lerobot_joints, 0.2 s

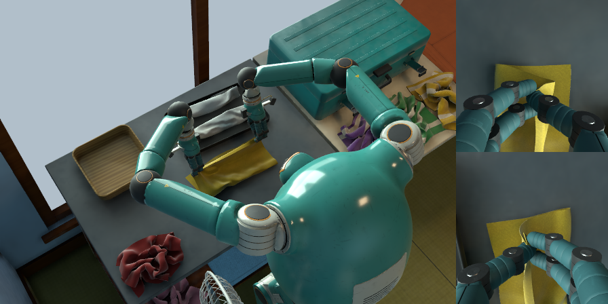R joints 84 33 -76 75 100 -91 -121, 431 -60 847, -37 1 -93, -93 1 37, 0, tips 0 -5 145, 12 3 146, -12 5 147. L joints 77 50 -72 86 -83 94 50, 426 192 848, -37 1 -93, 93 -1 -37, 0, tips 0 3 144, 12 -4 147, -12 3 144. Torso joints 475. Base. Camera -393 620 2466, 43 -29 -85, -53 -85 2
{"right_j1.pos": 84.0, "right_j2.pos": 32.7, "right_j3.pos": -76.2, "right_j4.pos": 75.5, "right_j5.pos": 100.4, "right_j6.pos": -91.0, "right_j7.pos": -120.5, "right_grip.pos": 0, "right_thumb_x.pos": 0.0, "right_thumb_y.pos": -4.9, "right_thumb_z.pos": 144.8, "right_index_x.pos": 11.5, "right_index_y.pos": 3.1, "right_index_z.pos": 146.0, "right_middle_x.pos": -11.5, "right_middle_y.pos": 4.7, "right_middle_z.pos": 147.1, "left_j1.pos": 76.7, "left_j2.pos": 50.5, "left_j3.pos": -72.0, "left_j4.pos": 86.2, "left_j5.pos": -82.5, "left_j6.pos": 94.0, "left_j7.pos": 50.3, "left_grip.pos": 0, "left_thumb_x.pos": 0.0, "left_thumb_y.pos": 2.8, "left_thumb_z.pos": 144.4, "left_index_x.pos": 11.5, "left_index_y.pos": -3.7, "left_index_z.pos": 147.1, "left_middle_x.pos": -11.5, "left_middle_y.pos": 3.5, "left_middle_z.pos": 144.5, "t1.pos": 474.6, "forward.pos": 0.0, "left.pos": 0.0, "turn_left.pos": 0.0}

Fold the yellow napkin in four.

{"right_j1.pos": 83.6, "right_j2.pos": 30.7, "right_j3.pos": -76.3, "right_j4.pos": 70.7, "right_j5.pos": 100.5, "right_j6.pos": -91.7, "right_j7.pos": -123.5, "right_grip.pos": 0, "right_thumb_x.pos": 0.0, "right_thumb_y.pos": 19.9, "right_thumb_z.pos": 129.1, "right_index_x.pos": 11.5, "right_index_y.pos": -16.3, "right_index_z.pos": 135.1, "right_middle_x.pos": -11.5, "right_middle_y.pos": -17.9, "right_middle_z.pos": 134.5, "left_j1.pos": 76.7, "left_j2.pos": 48.6, "left_j3.pos": -72.5, "left_j4.pos": 82.2, "left_j5.pos": -82.7, "left_j6.pos": 94.2, "left_j7.pos": 48.2, "left_grip.pos": 0, "left_thumb_x.pos": 0.0, "left_thumb_y.pos": -20.1, "left_thumb_z.pos": 130.1, "left_index_x.pos": 11.5, "left_index_y.pos": 18.9, "left_index_z.pos": 134.6, "left_middle_x.pos": -11.5, "left_middle_y.pos": 18.2, "left_middle_z.pos": 135.3, "t1.pos": 474.6, "forward.pos": -0.1, "left.pos": 0.0, "turn_left.pos": 0.0}
